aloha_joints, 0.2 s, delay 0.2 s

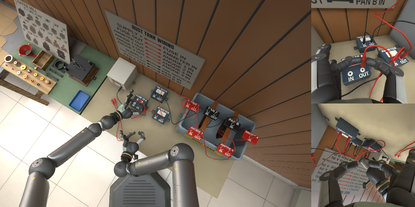R joints 66 6 -134 98 39 -105 -20, 515 -35 878, 85 -27 -45, 2 88 -48, 22, tips 0 -21 129, 23 103 129, 0 19 131, -23 103 129. L joints 49 24 -84 67 -1 2 147, 694 -42 867, 59 -71 -40, -77 -64 0, 5, tips 0 14 128, 23 -82 143, 0 -9 132, -23 -78 145. Torso joints 822. Base. Camera 386 -149 1969, 27 1 -96, 0 -100 -1
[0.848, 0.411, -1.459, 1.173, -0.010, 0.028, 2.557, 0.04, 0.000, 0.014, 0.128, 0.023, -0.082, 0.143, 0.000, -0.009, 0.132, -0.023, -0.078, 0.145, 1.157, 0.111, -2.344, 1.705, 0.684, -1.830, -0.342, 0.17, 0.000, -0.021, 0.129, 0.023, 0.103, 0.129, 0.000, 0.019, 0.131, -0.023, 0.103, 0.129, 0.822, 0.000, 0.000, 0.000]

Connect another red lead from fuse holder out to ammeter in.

[0.758, 0.348, -1.432, 1.019, 0.131, 0.212, 2.509, 0.00, 0.000, 0.004, 0.122, 0.023, -0.077, 0.145, 0.000, 0.007, 0.122, -0.023, -0.078, 0.145, 1.157, 0.111, -2.344, 1.705, 0.683, -1.830, -0.342, 0.17, 0.000, -0.021, 0.129, 0.023, 0.103, 0.128, 0.000, 0.019, 0.131, -0.023, 0.103, 0.128, 0.822, 0.000, 0.000, 0.000]
